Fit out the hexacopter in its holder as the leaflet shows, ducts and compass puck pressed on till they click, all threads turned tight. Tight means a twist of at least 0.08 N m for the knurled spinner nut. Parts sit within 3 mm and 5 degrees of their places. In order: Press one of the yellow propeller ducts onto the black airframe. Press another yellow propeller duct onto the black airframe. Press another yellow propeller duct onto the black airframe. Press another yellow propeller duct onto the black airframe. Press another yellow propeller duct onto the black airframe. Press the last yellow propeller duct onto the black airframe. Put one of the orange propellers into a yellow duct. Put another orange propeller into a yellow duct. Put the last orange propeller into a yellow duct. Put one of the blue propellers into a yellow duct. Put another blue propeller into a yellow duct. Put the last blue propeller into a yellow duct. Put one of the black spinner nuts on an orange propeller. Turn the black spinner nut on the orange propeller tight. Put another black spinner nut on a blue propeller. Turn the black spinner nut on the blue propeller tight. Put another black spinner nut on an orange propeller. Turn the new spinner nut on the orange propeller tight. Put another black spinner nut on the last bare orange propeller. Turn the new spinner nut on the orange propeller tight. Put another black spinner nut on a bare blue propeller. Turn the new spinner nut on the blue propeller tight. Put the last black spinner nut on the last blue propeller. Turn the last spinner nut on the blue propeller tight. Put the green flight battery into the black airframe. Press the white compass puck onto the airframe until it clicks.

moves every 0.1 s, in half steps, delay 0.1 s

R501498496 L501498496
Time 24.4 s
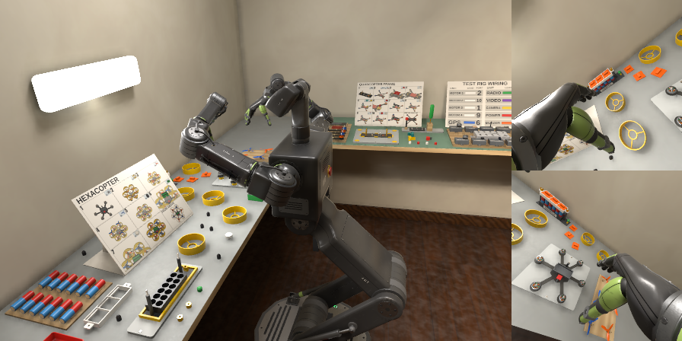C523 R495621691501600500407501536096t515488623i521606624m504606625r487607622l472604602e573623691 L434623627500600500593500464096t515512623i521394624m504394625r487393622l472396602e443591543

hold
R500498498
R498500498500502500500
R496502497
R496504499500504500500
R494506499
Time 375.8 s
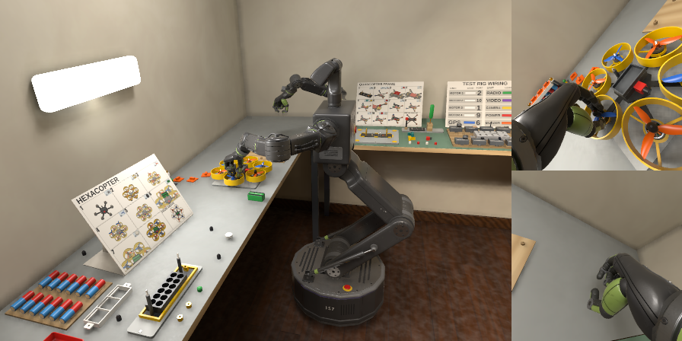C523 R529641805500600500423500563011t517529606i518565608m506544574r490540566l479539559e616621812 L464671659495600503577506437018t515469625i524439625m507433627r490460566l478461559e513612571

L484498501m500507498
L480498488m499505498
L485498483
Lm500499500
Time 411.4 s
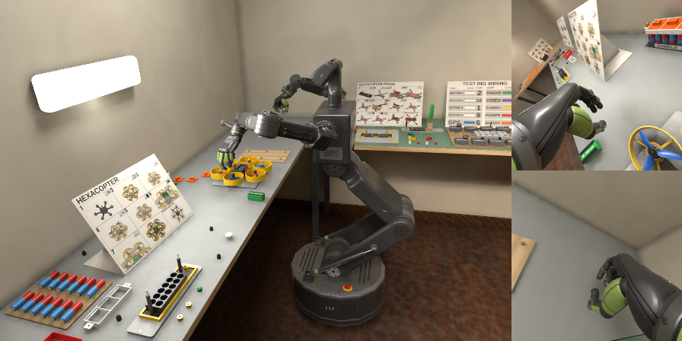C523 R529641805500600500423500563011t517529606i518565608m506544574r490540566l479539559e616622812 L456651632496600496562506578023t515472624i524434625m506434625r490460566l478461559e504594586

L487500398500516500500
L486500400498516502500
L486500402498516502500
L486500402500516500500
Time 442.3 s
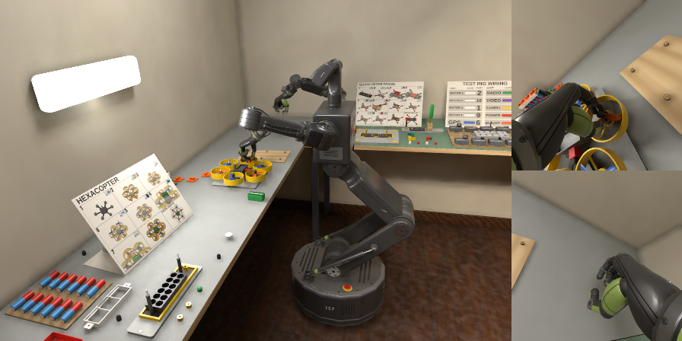C523 R529641806500600500423500563011t517529606i518565608m506544574r490540566l479539559e616622812 L478672709495600502596505473016t515469624i524438626m507438625r490460566l479461560e488598627

L502500500498382502500e516504621
L502500500498382502500e524506612
L502500500498412502500i500499500
L504498499500458502500
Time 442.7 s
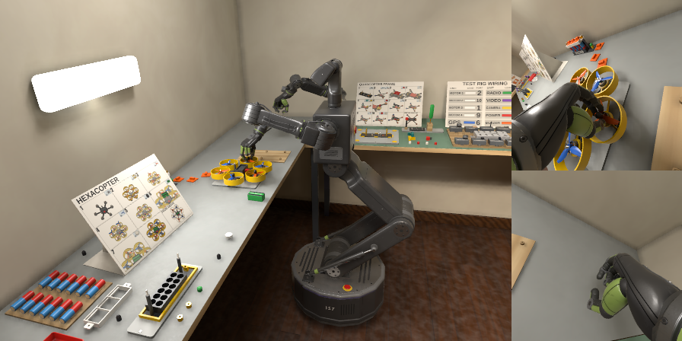C523 R529641806500600500423500563011t517529606i518565608m506544574r490540566l479539559e616622812 L478672710495600497583506555016t515469624i524438626m507438625r490460566l479461560e491599652

L503498494500490500500
hold
hold
hold
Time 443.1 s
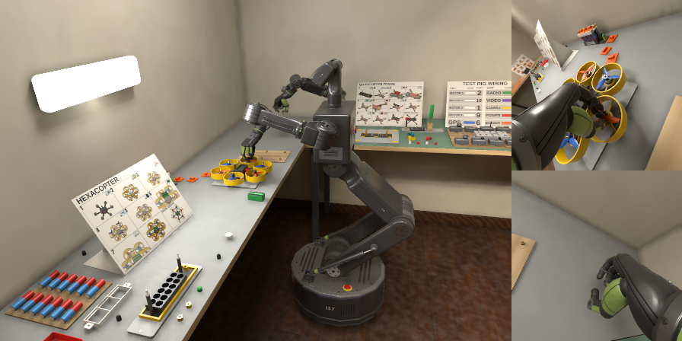C523 R529641805500600500423500563011t517529606i518565608m506544574r490540566l479539559e616622812 L479672709495600496577506564016t515469624i524438625m507438625r490460566l479461560e492601656

hold
Lt500495500i500505500m500504500
L501498496500502498500
L501498496500504498500i500506500m500505500
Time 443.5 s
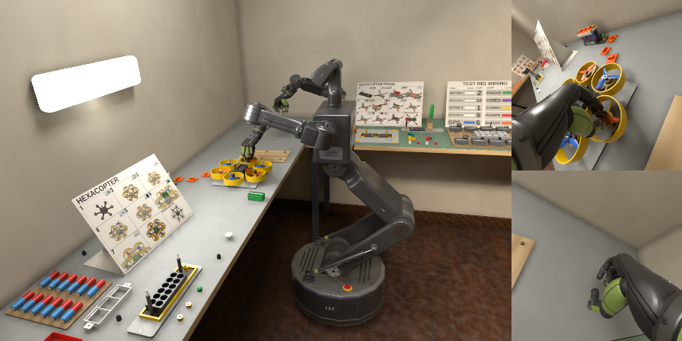C523 R529641806500600500423500563011t517529606i518565608m506544574r490540566l479539559e616622812 L479672709495600496577506563012t515467624i524440626m507440625r490460566l479461560e492601656

L500498498500512500500t500501500i500506500m500505500
L500498498500550500500i500501500m500505500
L501498496502588500500t500495499i499502499m500501499
L501498494502606498500t501490497i499504498m499502498r500500498l500500498
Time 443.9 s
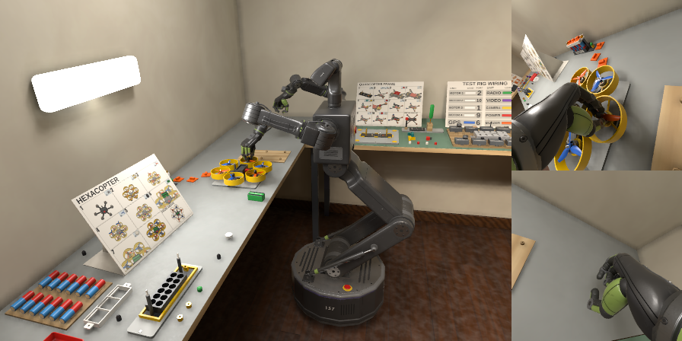C523 R529641806500600500423500563011t517529606i518565608m506544574r490540566l479539559e616622812 L478672709495600497591506541008t515467624i524444626m507445626r490460566l479461560e491599652

L501498496502614498500t501485495i499507497m499504497r500500497l501500497
L501498496502614500500i499508497e493498387
L501498496502612500500i498508497m500505498r500500497l501499497
L501496496502600500500r500500497
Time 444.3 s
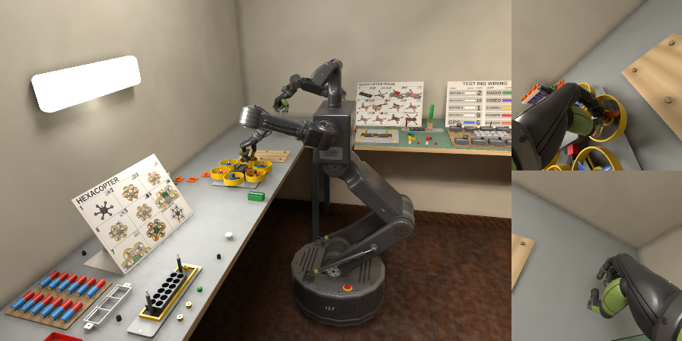C523 R529641806500600500423500563011t517529606i518565608m506544574r490540566l479539559e616622812 L478673709495600502590505457004t515463624i524444625m506445624r490460563l479461557e489597630

L501496496502584498500r500500497l500500498e509504430
L501498496502572498500i498509497r500500497l500500498e513484462
L500496498502544498500
L500496498t500489497r500499497l500499498
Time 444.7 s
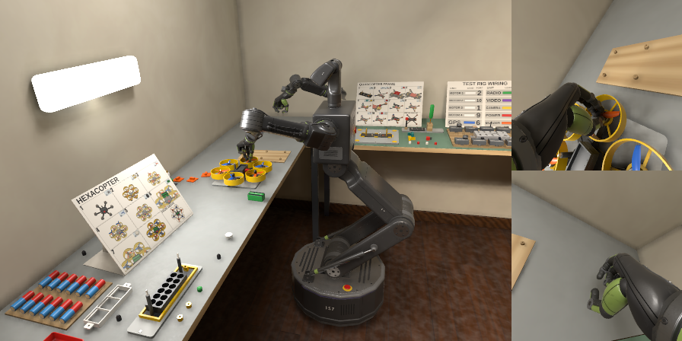C523 R529641806500600500423500563011t517529606i518565608m506544574r490540566l479539559e616622812 L478672709497600505548506413004t515463623i524444626m506445625r490460559l479460553e491596614

hold
L500496498500500500500
Lr499499499l500499499
hold
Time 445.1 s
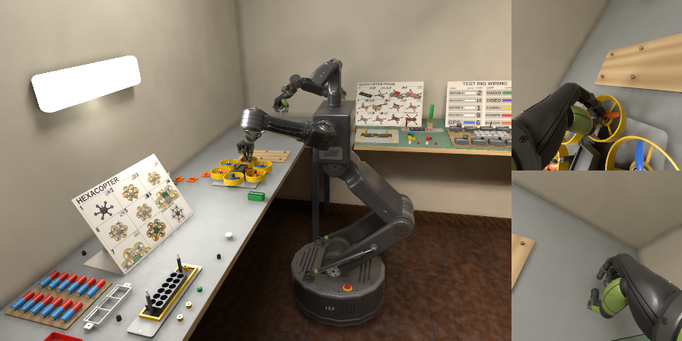C523 R529641806500600500423500563011t517529606i518565608m506544574r490540566l479539559e616622812 L478672709497600505547506412004t515463624i524444626m506445625r490459557l479459552e491596614

Lt500491497i499507497m500504498
L499498496500496500500t500497499i500502499m500501499r501500500
L497498495500488500500t500501500i500499500m500499500l500501501
L499496496500456500500t500503500i499497500m500497500e490524510
L503496496500422500500t500505500i499496500m500495500
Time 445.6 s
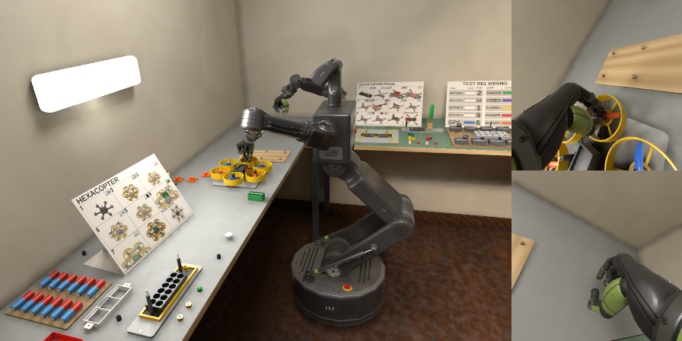C523 R529641806500600500423500563011t517529606i518565608m506544574r490540566l479539559e616622812 L478672709497600505551506414006t515464624i525443626m506444625r491458557l478459552e491596614

L502496498500400500500t500503500
L502496500500390502500i500499500m500498500
L504500503498384502500i500498500m500499500r500501502l501500501e503490627
L504502503498384502500r499500503l501501502
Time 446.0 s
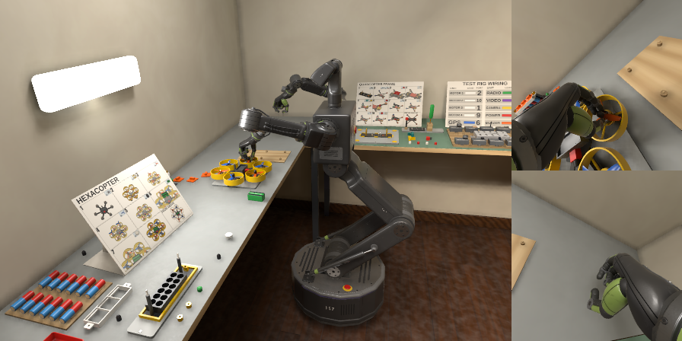C523 R529641806500600500423500563011t517529606i518565608m506544574r490540566l479539559e616622812 L478672709495600502594505467014t515468624i524439626m506439625r491458557l478459552e488599628

L502502500498386500500m500499500r499500503l501501502e517506615
L500502498498386500500r500500502
L503502496498418500500i500498500l500500501
L503502496498466500500r500501501l500500501
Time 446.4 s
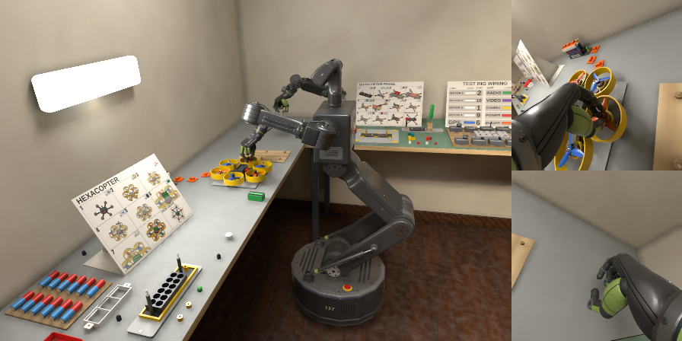C523 R529641806500600500423500563011t517529606i518565608m506544574r490540566l479539559e616622812 L478672710495600497582506557015t514468624i524438626m506438625r491459560l479460555e491601655

hold
hold
hold
Lt500498500i500501500m500501500r500500505l500501504
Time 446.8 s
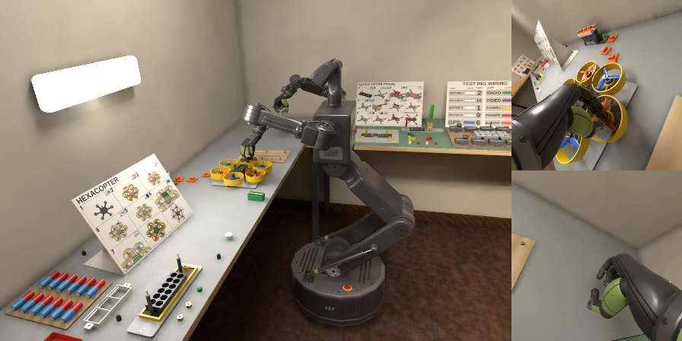C523 R529641806500600500423500563011t517529606i518565608m506544574r490540566l479539559e616622812 L479672709495600496577506564016t515468624i524437625m506438625r490460561l479460555e492601656

L500500498500502498500t500496500i500504500m500504500
L500500498500506498500
L500502498500514498500t500496500i500505500m500504500
L501502496502548498500t500501500i500506500m500504500
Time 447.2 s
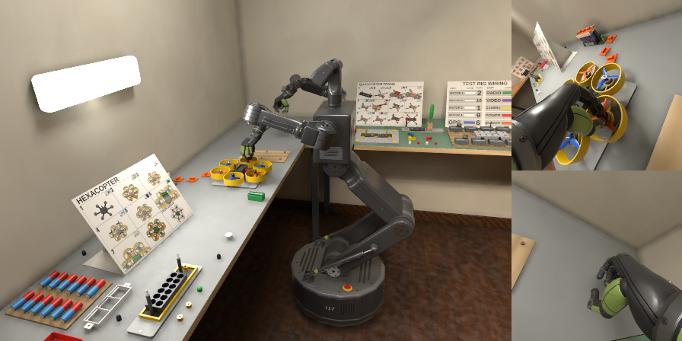C523 R529641806500600500423500563011t517529606i518565608m506544574r490540566l479539559e616622812 L478672709496600496579506561010t515465624i524439626m506442625r490460566l478461559e492601656

L499502496502588498500i500506500m500504500e490474433
L499502496502610498500i500506500m500499500
L501502496500614498500t501493498i499501499m500500499
L503500496500616498500t501487497i499503498m500502499r500500497l501499498
